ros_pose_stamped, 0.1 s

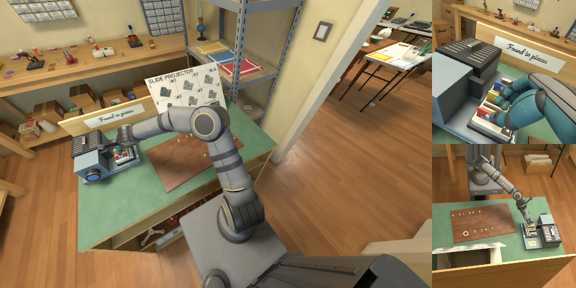R 552 308 103, 1 48 -88, 100 -5 -1, 13, tips 13 26 104, 20 52 105, 5 52 105. Base. Camera 5 121 640, 53 -31 -79, -51 -86 0
pose: {position: {x: 0.5518, y: 0.3078, z: 0.1034}, orientation: {x: -0.705, y: -0.666, z: -0.173, w: 0.174}}
gripper: {position: 0.0130}
thumb: {thumb_x: 0.0131, thumb_y: 0.0263, thumb_z: 0.1045}
index: {index_x: 0.0202, index_y: 0.0521, index_z: 0.1051}
middle: {middle_x: 0.0051, middle_y: 0.0517, middle_z: 0.1048}
base: {forward: 0.0000, left: 0.0000, turn_left: 0.000}

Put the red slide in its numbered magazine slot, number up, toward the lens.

pose: {position: {x: 0.5517, y: 0.2947, z: 0.1478}, orientation: {x: -0.704, y: -0.666, z: -0.173, w: 0.174}}
gripper: {position: 0.0322}
thumb: {thumb_x: 0.0131, thumb_y: 0.0143, thumb_z: 0.1045}
index: {index_x: 0.0202, index_y: 0.0641, index_z: 0.1051}
middle: {middle_x: 0.0051, middle_y: 0.0637, middle_z: 0.1048}
